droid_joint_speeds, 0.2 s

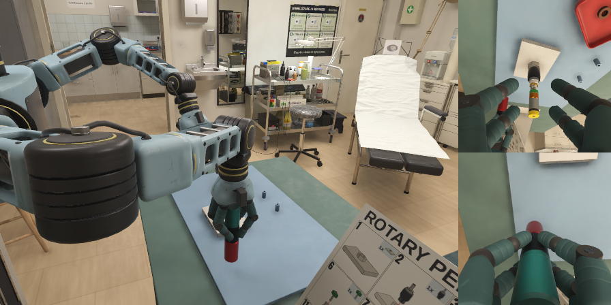R joints 110 65 -115 107 -84 80 -136, 459 -307 995, 0 0 -100, 100 -7 0, 6, tips 19 -11 131, 19 11 131, -19 13 131, -19 -12 131. L joints 116 21 -119 94 -57 42 72, 506 -37 1048, 13 -47 -87, 97 26 0, 36, tips 19 26 131, 19 -26 131, -19 -26 131, -19 26 131. Torso joints 741. Base. Camera 221 -753 1407, 41 81 -41, 89 -45 2

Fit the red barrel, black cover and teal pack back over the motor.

[0.00, 0.01, 0.00, 0.00, 0.00, 0.00, -0.01, 1.00, 0.000, 0.000, 0.000, 0.000, 0.000, 0.000, 0.000, 0.000, 0.000, 0.000, 0.000, 0.000, 0.16, 0.73, -0.20, 0.61, -0.18, -0.03, -0.15, 0.68, 0.000, 0.000, 0.000, 0.000, 0.000, 0.000, 0.000, 0.000, 0.000, 0.000, 0.000, 0.000, 0.000, 0.000, 0.000, 0.00]
